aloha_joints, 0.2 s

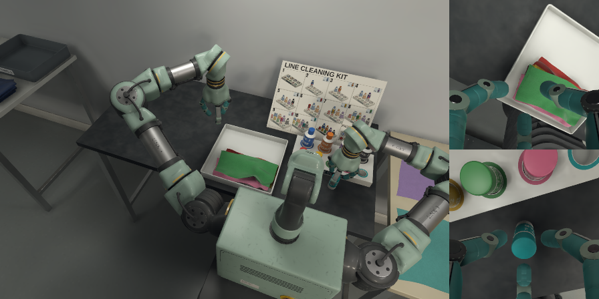R joints 101 38 -91 120 -120 110 3, 431 -150 74, 7 -1 -100, -73 -68 -5, 44, tips 0 -30 147, 26 15 146, -26 15 147. L joints 143 54 -122 106 -101 114 -24, 431 329 226, 7 3 -100, 86 -51 4, 42, tips 0 29 147, 25 -14 146, -25 -14 147. Torso joints 241. Base. Camera -291 33 946, 61 22 -76, 35 -94 0
[2.494, 0.940, -2.135, 1.842, -1.756, 1.991, -0.421, 0.29, 0.000, 0.029, 0.147, 0.025, -0.014, 0.146, -0.025, -0.014, 0.147, 1.757, 0.670, -1.583, 2.090, -2.089, 1.928, 0.046, 0.31, 0.000, -0.030, 0.147, 0.026, 0.015, 0.146, -0.026, 0.015, 0.147, 0.241, 0.000, 0.000, 0.000]

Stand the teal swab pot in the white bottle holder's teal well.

[2.492, 0.941, -2.135, 1.845, -1.757, 1.989, -0.419, 0.29, 0.000, 0.029, 0.147, 0.025, -0.014, 0.146, -0.025, -0.014, 0.147, 1.707, 0.672, -1.581, 2.100, -2.132, 1.918, 0.058, 0.31, 0.000, -0.030, 0.147, 0.026, 0.015, 0.146, -0.027, 0.015, 0.147, 0.242, 0.000, 0.000, 0.000]
